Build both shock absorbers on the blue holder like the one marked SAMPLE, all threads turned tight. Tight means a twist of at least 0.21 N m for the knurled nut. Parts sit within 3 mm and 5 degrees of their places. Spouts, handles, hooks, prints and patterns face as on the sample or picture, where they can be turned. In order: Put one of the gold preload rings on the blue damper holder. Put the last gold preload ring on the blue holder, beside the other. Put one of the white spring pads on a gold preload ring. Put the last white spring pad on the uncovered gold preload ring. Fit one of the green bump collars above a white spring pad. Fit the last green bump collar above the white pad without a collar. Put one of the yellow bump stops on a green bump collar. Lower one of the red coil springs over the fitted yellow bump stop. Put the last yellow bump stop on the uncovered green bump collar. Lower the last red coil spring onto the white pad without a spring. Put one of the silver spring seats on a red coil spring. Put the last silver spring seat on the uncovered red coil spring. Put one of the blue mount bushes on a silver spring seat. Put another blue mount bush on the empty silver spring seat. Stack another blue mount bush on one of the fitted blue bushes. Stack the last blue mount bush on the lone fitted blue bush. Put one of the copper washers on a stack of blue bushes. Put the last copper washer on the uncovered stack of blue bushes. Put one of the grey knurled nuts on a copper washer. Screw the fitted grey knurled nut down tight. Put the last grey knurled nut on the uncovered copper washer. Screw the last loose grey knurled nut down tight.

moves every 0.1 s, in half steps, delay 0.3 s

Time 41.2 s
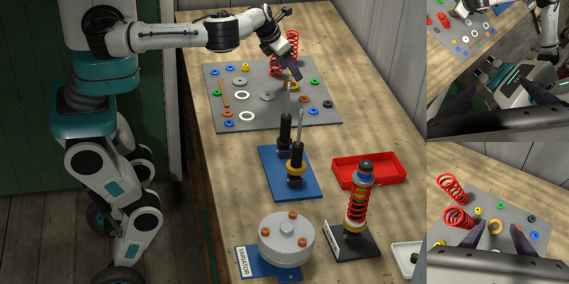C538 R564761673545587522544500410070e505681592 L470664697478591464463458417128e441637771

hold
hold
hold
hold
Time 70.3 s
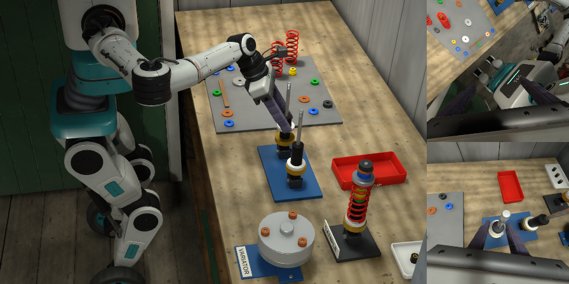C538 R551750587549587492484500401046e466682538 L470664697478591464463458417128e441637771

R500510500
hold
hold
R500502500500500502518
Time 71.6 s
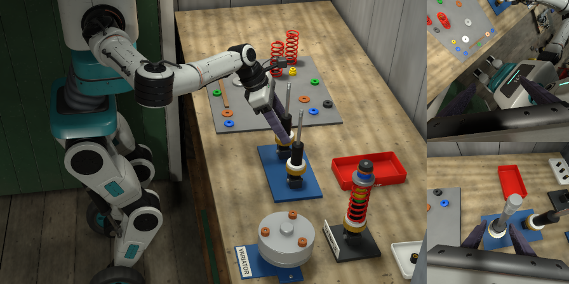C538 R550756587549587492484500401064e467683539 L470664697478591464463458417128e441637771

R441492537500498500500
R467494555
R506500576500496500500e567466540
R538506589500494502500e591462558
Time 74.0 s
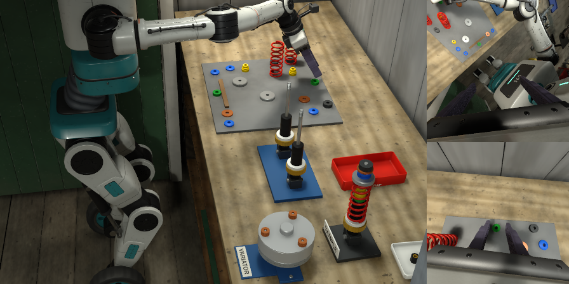C538 R585764681549587503505500400044e506689621 L470664697478591464463458417128e441637771

hold
hold
R500508500
R500516500
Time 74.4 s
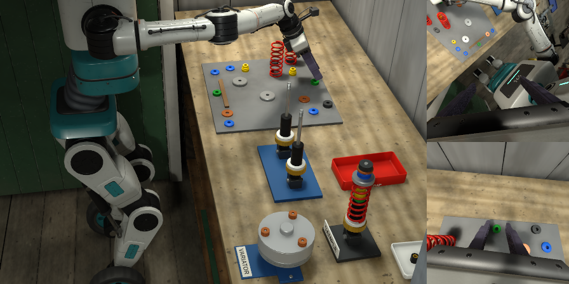C538 R586766680550587503505500400044e506691622 L470664697478591464463458417128e441637771

R498524500
R500526500
R500522500
R500516502
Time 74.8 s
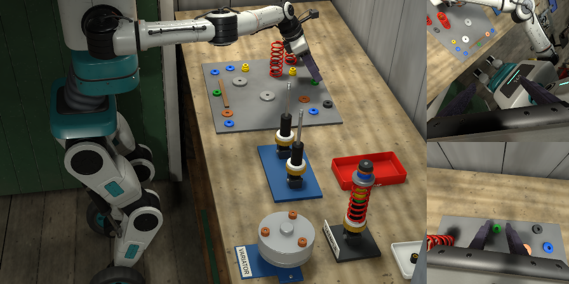C538 R586769680550587503505500400044e506692622 L470664697478591464463458417128e441637771

R500508500
hold
R500498498500500500460
R500498500500500500460
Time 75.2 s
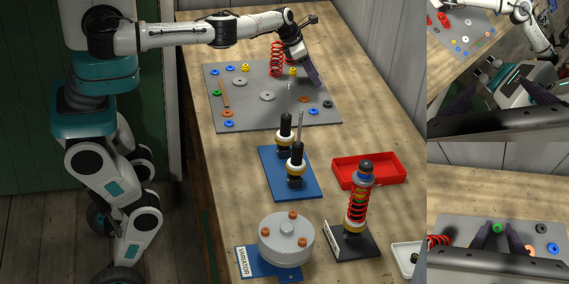C538 R586773681550587503505500400044e505695623 L470664697478591464463458417128e441637771

R500500500500500500460
hold
R500500500500500500463
hold
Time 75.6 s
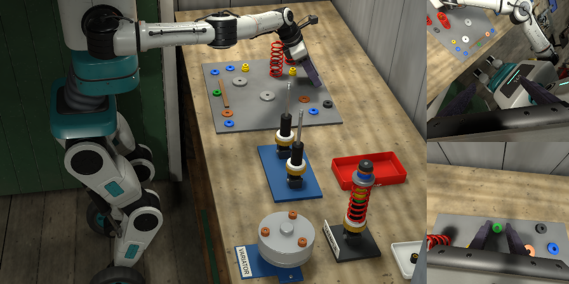C538 R586773680550587503505500400044e505695623 L470664697478591464463458417128e441637771

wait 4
R500488500
R498472496
R495456476500502500500
R487448454500506500500
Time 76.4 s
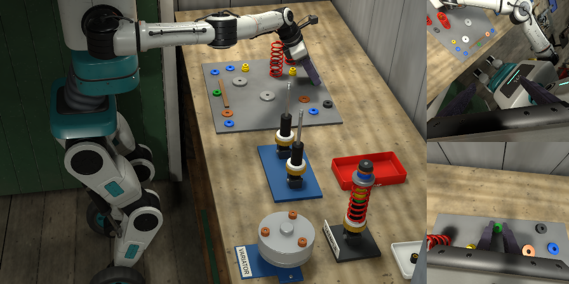C538 R586773680550587503505500400025e505695623 L470664697478591464463458417128e441637771

R482446428500508500500
R478448411500508502500
R478450403500510502500
R476450403500512502500
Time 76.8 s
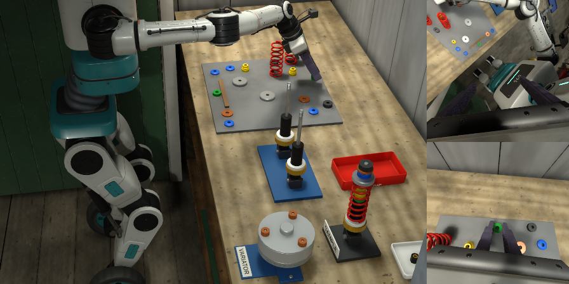C538 R585766677550586502504500400025e507689615 L470664697478591464463458417128e441637771

R476448403498510502500
R476448403498510502500
R476450403500512502500
R476450403500512500500
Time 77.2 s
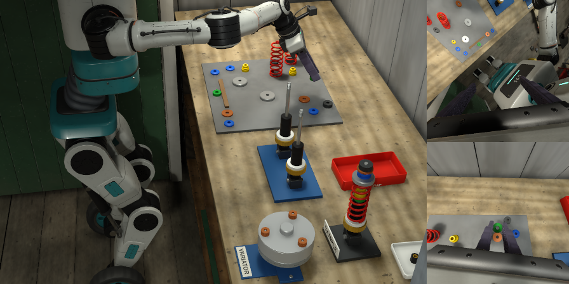C538 R580753656550586499496501400025e505679595 L470664697478591464463458417128e441637771

R476448403498510500500e460472425
R476448403498510502500e458476431
R476450405500510502500e456482435
R476450405500510502500
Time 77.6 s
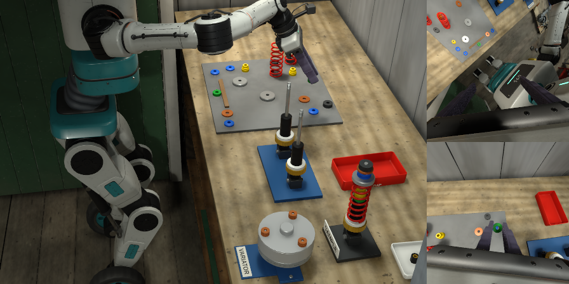C538 R575743637550586495489501401025e499673576 L470664697478591464463458417128e441637771

R476448403498512502500
R476448405498512500500
R476448405500510500500
R478448405500510500500
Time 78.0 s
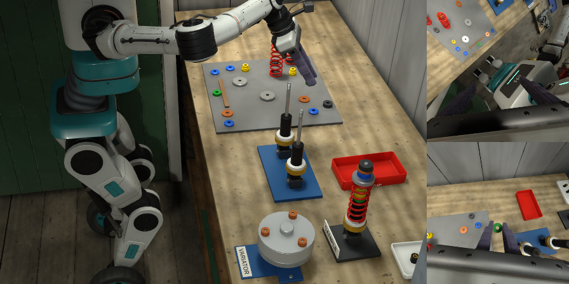C538 R569731614549587491482501402025e489669561 L470664697478591464463458417128e441637771

R478448405500510502500
R476450405498512500500
R476450405498512500500
R476452405498510500500
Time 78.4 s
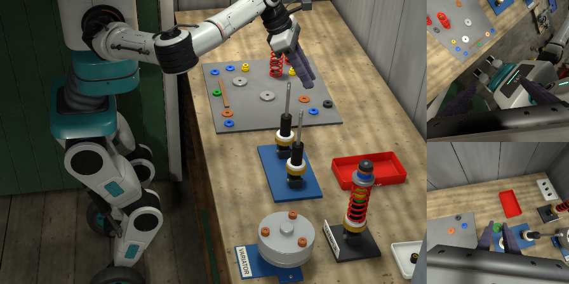C538 R564719593549587488474501403025e478669549 L470664697478591464463458417128e441637771

R478458411500508500500e461504475
R482466420500508500500
R486476434
R487492450498504500500
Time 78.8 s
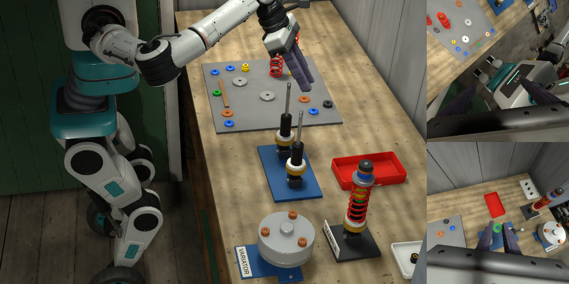C538 R559708573547587484467500406025e468672542 L470664697478591464463458417128e441637771

R493514468
R496530484
R498532494
R498524498
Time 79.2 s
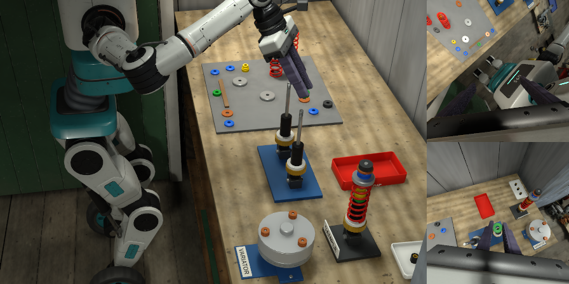C538 R555703558547587482463500407025e462674538 L470664697478591464463458417128e441637771

R500512500
hold
hold
hold
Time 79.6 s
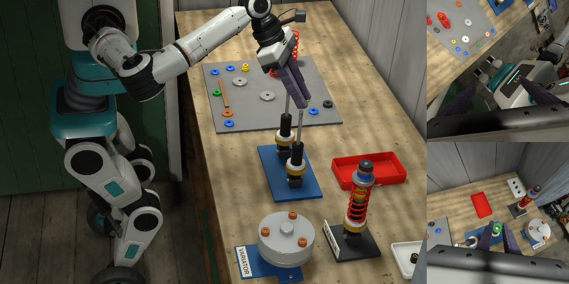C538 R555708556547586481463500407025e460677536 L470664697478591464463458417128e441637771

hold
R500506500
R500514500
R500518500
R500522500
R500536500
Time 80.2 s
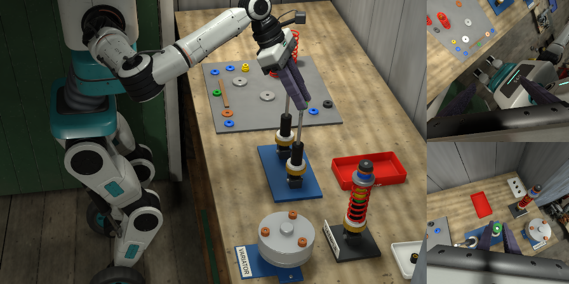C538 R555710556547586481463500407025e460677536 L470664697478591464463458417128e441637771

R500550500
R500558500
R500562500
R500564500
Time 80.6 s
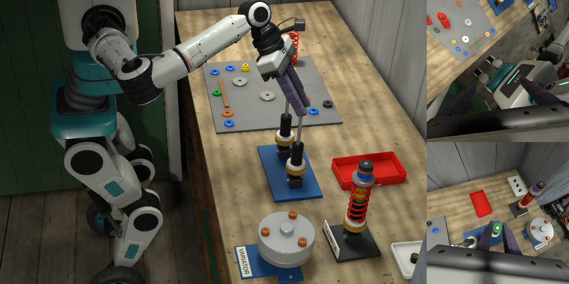C538 R555715556547586481463500407025e459679536 L470664697478591464463458417128e441637771

R500560500
R500548500
R500536500
R500526500
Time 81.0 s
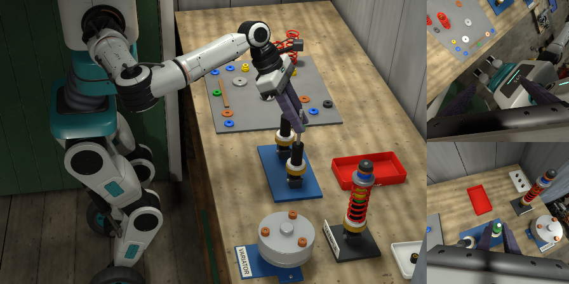C538 R555729556547586481462500407025e458683534 L470664697478591464463458417128e441637771

R500516500
R500508500
hold
hold
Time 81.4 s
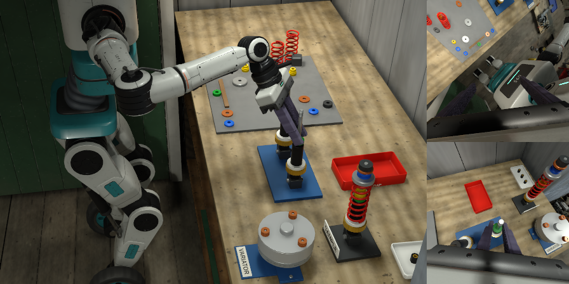C538 R555737556547586481463500407025e457685534 L470664697478591464463458417128e441637771

R500502500500500502519
hold
hold
hold
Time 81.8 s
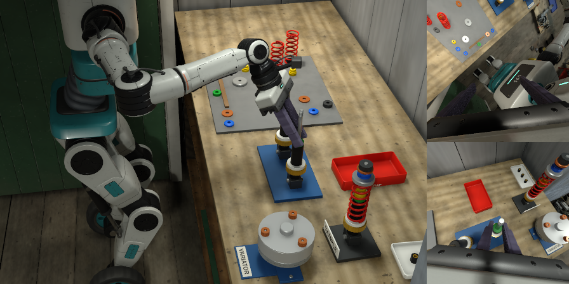C538 R555738556547586481463500407025e457685534 L470664697478591464463458417128e441637771

R500500500
hold
hold
hold
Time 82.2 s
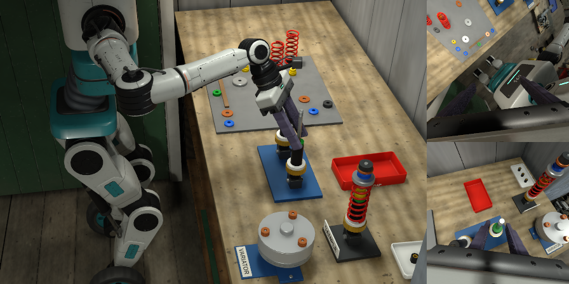C538 R555738556546587481463500407044e457685534 L470664697478591464463458417128e441637771

R488496504
R474492511
R453484529
R439480549500496500500
R442478571500492498500
R452478591500488498500
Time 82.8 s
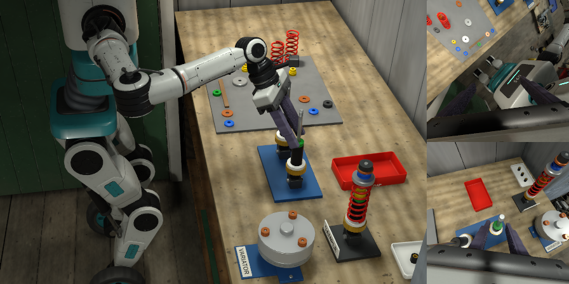C538 R552737557546587481462500407044e455686533 L470664697478591464463458417128e441637771

R459480603500484500500
R461482605500484500500e530468513
R461480605500484498500
R461478603500484498500
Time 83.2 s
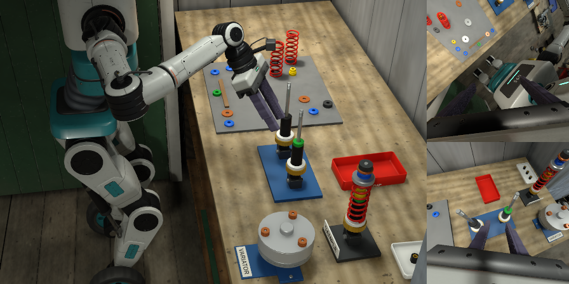C538 R540732571549586483467500405044e453687532 L470664697478591464463458417128e441637771

R461482603502484500500
R461482603502484500500
R461488605500484498500e557446545
R461498605500484498500e559444555
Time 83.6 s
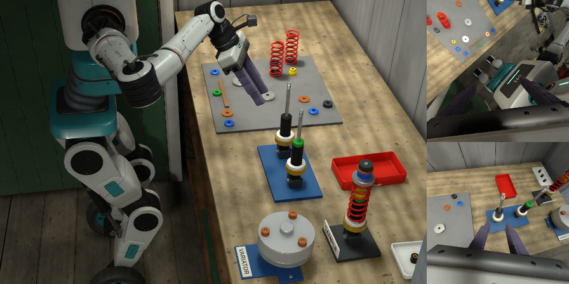C538 R533728591552585488478500403044e461679536 L470664697478591464463458417128e441637771

R461514603500484498500e562452564
R462530601502486498500e566464574
R466546595502486498500e568476582
R468558587502486498500e566488588
